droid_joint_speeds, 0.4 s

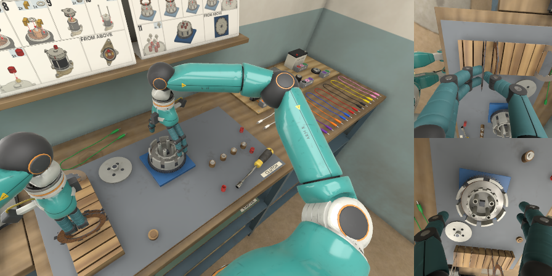R joints 141 52 -99 78 -63 87 39, 577 -104 141, -1 -1 -100, -97 -23 2, 126, tips 0 -72 145, 12 71 146, -12 71 147. L joints 136 80 -83 114 -66 94 64, 453 205 167, 0 0 -100, 100 1 0, 0, tips 0 8 145, 12 -7 146, -12 -8 146. Torso joints 346. Base. Camera 130 133 692, 50 -47 -73, -60 -79 9

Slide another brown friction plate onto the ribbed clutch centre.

[0.00, 0.00, 0.00, 0.00, 0.00, 0.00, 0.00, 0.00, 0.000, 0.000, 0.000, 0.000, 0.000, 0.000, 0.000, 0.000, 0.000, 0.01, -0.01, 0.01, -0.02, 0.02, 0.03, 0.00, 1.00, 0.000, 0.000, 0.000, 0.000, 0.000, 0.000, 0.000, 0.000, 0.000, 0.000, 0.000, 0.000, 0.000]
